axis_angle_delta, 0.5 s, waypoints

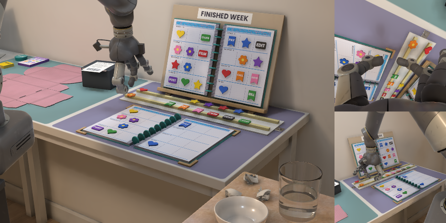R 570 -216 69, 8 -1 -100, 99 -12 8, 32, tips 0 -29 158, 30 124 157, 0 26 160, -30 125 157. Base. Camera -916 -667 589, 91 20 -36, 21 -98 -2

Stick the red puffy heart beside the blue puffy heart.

position: 2.9 -0.2 0.3; rotation: 0.01 0.01 -1.00 43.6; gripper: 3.2; thumb: 0.0 0.0 0.0; index: 0.0 0.0 0.0; middle: 0.0 0.0 0.0; ring: 0.0 0.0 0.0
base: 0.0 0.0 0.0
